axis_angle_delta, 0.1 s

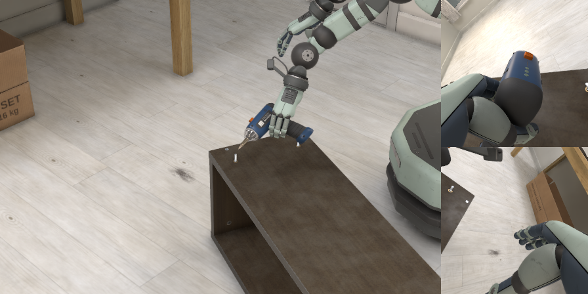R 562 -12 536, 0 0 -100, 100 0 0, 81, tips 13 -10 103, 18 89 104, 3 90 105, -11 90 102. L 637 217 432, 14 -9 -99, -37 -93 3, 31, tips 16 -16 104, 17 -62 105, 3 -58 105, -10 -54 102. Camera 785 1824 1456, 0 -83 -56, -100 1 -1

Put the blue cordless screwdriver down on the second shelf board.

right position: 0.0 0.0 0.0
left position: -1.2 1.1 -1.0; rotation: 0.79 0.14 -0.60 9.2; gripper: 1.6; thumb: 0.0 -0.4 0.0; index: 0.0 0.5 -0.1; middle: 0.1 0.2 -0.1; ring: 0.0 0.0 0.0
